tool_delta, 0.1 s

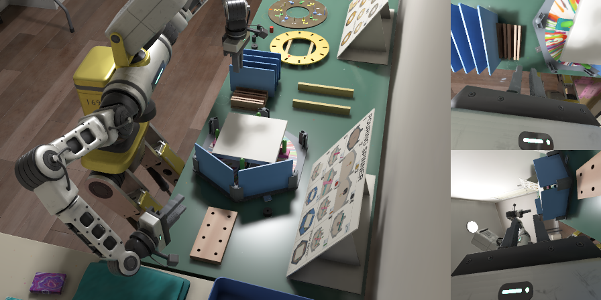R -166 1037 860, 57 0 82, 0 100 0, 30. L -9 1027 1428, 0 100 -1, -40 0 -92, 16. Base. Camera 1227, -3 70 71, 100 5 0

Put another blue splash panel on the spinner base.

R500500500500500500500 L493447513500500493500 B500500500
